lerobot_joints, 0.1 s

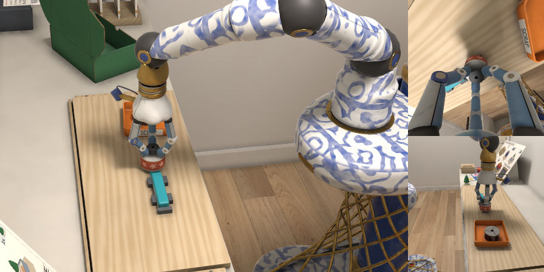R joints -21 54 -55 97 51 59 119, 533 -134 76, 0 1 -100, -99 -14 0, 24, tips 0 -19 146, 17 10 146, -18 10 146. Torso joints 536. Base. Camera 1024 992 1019, -39 -70 -59, -89 45 5
{"j1.pos": -21.2, "j2.pos": 53.8, "j3.pos": -55.3, "j4.pos": 96.6, "j5.pos": 51.3, "j6.pos": 58.7, "j7.pos": 119.3, "grip.pos": 17, "thumb_x.pos": 0.0, "thumb_y.pos": -18.8, "thumb_z.pos": 146.3, "index_x.pos": 17.4, "index_y.pos": 10.4, "index_z.pos": 146.0, "middle_x.pos": -18.0, "middle_y.pos": 9.6, "middle_z.pos": 146.1, "t1.pos": 535.9, "forward.pos": 0.0, "left.pos": 0.0, "turn_left.pos": 0.0}

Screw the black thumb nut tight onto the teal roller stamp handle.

{"j1.pos": -21.5, "j2.pos": 54.1, "j3.pos": -56.0, "j4.pos": 96.6, "j5.pos": 51.9, "j6.pos": 59.1, "j7.pos": 123.9, "grip.pos": 8, "thumb_x.pos": 0.0, "thumb_y.pos": -19.8, "thumb_z.pos": 146.3, "index_x.pos": 18.4, "index_y.pos": 10.4, "index_z.pos": 146.0, "middle_x.pos": -18.0, "middle_y.pos": 10.6, "middle_z.pos": 146.1, "t1.pos": 536.0, "forward.pos": 0.2, "left.pos": 0.1, "turn_left.pos": 0.0}
